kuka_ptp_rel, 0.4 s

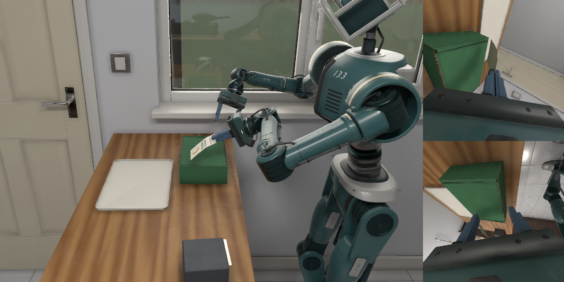R joints 4 58 2 108 -93 79 98, 430 -327 153, 29 53 -80, -94 -1 -35, 65. L joints 60 3 -91 102 -4 -89 2, 474 -115 176, 88 -19 -44, 45 3 89, 0. Torso joints 497. Base. Camera 507 1181 765, -1 -91 -42, -100 1 1

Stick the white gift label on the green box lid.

L: PTP_REL {A1 0.30, A2 -13.83, A3 -0.75, A4 -16.73, A5 -0.37, A6 3.66, A7 0.82}
L: GRIP(3.5)
